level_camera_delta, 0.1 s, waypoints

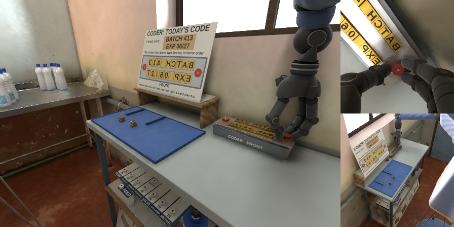R 356 250 468, 0 100 1, 100 0 7, 17, tips 0 -22 176, 15 17 178, -15 18 178. Base. Camera 320, -1 36 93, 100 2 0

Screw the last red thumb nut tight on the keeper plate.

R500494497500434500505t500498500i500502500m500502500 B500500500
